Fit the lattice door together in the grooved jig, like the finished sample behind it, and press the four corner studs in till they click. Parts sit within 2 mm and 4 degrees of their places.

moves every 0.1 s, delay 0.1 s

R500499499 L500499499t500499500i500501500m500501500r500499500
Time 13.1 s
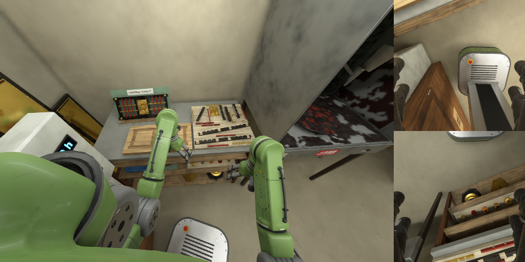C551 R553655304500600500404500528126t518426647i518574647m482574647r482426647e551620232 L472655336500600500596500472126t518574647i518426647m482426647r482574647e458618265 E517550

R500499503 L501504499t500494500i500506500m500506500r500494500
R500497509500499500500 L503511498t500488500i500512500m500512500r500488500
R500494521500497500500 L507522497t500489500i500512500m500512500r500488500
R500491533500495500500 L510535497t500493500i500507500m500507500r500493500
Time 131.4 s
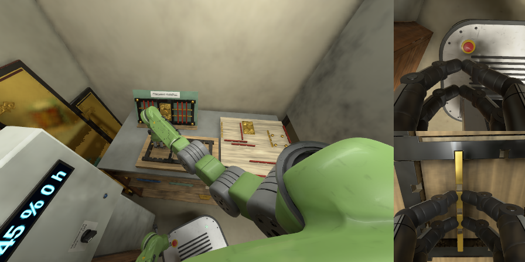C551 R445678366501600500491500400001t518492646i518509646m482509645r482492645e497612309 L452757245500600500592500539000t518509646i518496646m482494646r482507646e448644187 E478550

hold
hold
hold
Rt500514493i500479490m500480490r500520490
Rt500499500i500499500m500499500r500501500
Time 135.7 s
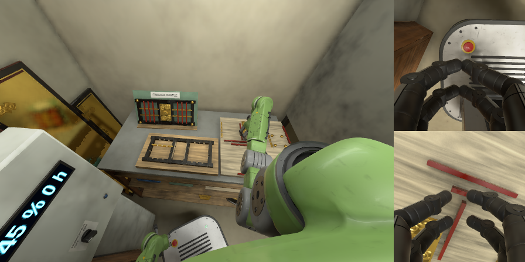C551 R584670378499600499403499476017t518484646i518517647m482517646r482484646e559619308 L452758245500600500592500539000t518509646i518496646m482494646r482507646e447644188 E478550

R554499503501514499500
R554499503501514499500
R553499503500514499500
R550498503500513499500
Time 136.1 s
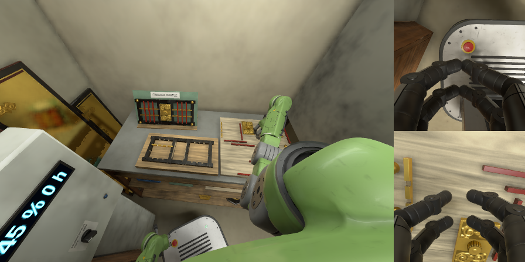C551 R607670380499600500400499496017t518484646i518517647m482517646r482484646e571614314 L452758245500600500592500539000t518509646i518496646m482494646r482507646e447644188 E478550

R541498503501510499500
R528498502501507499500
R515498501501504499500
R506498500501502499500
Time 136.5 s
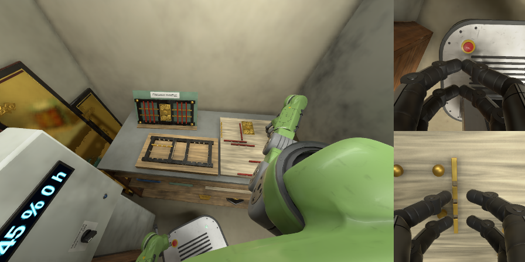C551 R622670381499600500400499509017t518484646i518517647m482517646r482484646e579609318 L451758245500600500592500539000t518509646i518496646m482494646r482507646e447644187 E478550

hold
hold
hold
hold
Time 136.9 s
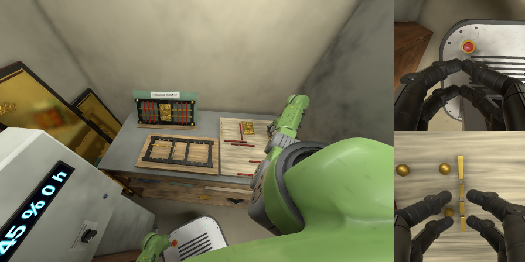C551 R623670382500600500401500510017t518484646i518517647m482517646r482484646e579609318 L452758245500600500592500539000t518509646i518496646m482494646r482507646e447644187 E478550

R498499499
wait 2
R499499499
hold
B501499500
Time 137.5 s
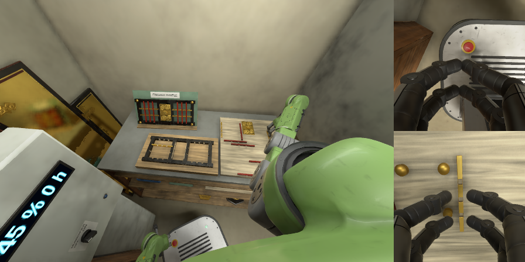C551 R622670382500600500401500510017t518484646i518517647m482517646r482484646e579609318 L452758245500600500592500539000t518509646i518496646m482494646r482507646e447644187 E478550

B507495501
B516489503
R500500501 B522485504
B518487503
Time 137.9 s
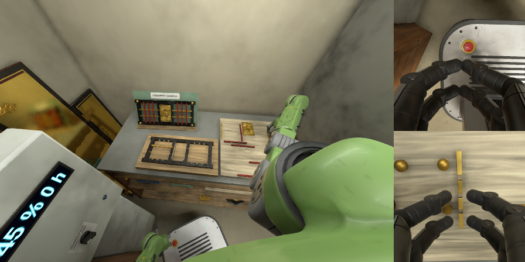C551 R623669383500600501401500510017t518484646i518517647m482517646r482484646e579609321 L452758247500600500592500539000t518509646i518496646m482494646r482507646e448644191 E478550

hold
hold
hold
hold
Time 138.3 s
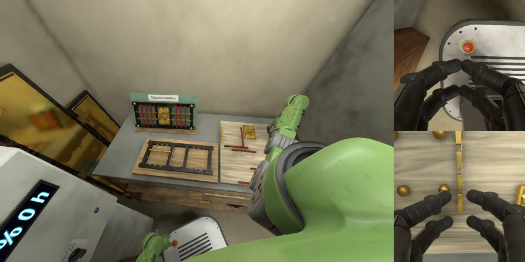C551 R622671380500600499401500510017t518484646i518517647m482517646r482484646e578609314 L451757243500600499592501539000t518509646i518496646m482494646r482507646e446644184 E478550

hold
hold
hold
hold
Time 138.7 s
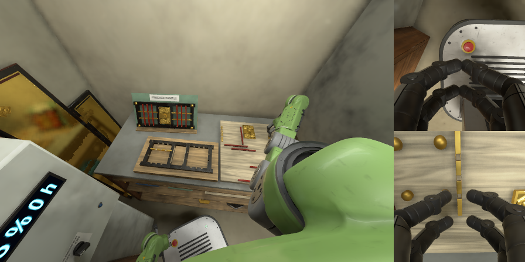C551 R622670381500600500401500510017t518484646i518517647m482517646r482484646e579609318 L452758245500600500592500539000t518509646i518496646m482494646r482507646e447644187 E478550

hold
hold
R499501497e500506500 Le499506496
R499506498
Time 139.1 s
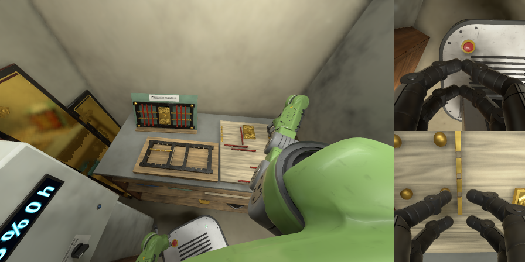C551 R622670382500600500401500510017t518484646i518517647m482517646r482484646e579610318 L452757245500600500592500539000t518509646i518496646m482494646r482507646e447645187 E478550

R499512498
R499513498 L500499501
R499517497
R499516498
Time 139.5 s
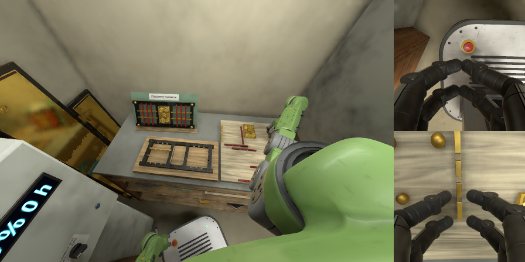C551 R622673381500600500401500510017t518484646i518517647m482517646r482484646e579610317 L452756245500600500592500539000t518509646i518496646m482494646r482507646e447644186 E478550

R499514499
R499509499t500502500i500496500m500498500r500503500
R500504499t500504500i500494500m500495500r500505500
R500502499t500504500
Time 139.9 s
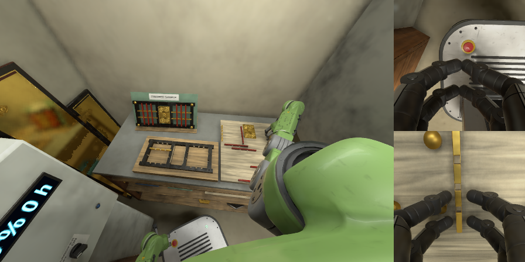C551 R622679381500600500401500510014t518485646i518515647m482516646r482485647e578613317 L452756245500600500592500539000t518509646i518496646m482494646r482507646e447644186 E478550

Rt500504500i500494499m500495500r500505500
Rt500504500i500494500m500495500r500505500
Rt500505500m500495500r500505500
Rt500505498i500492497m500493497r500507497
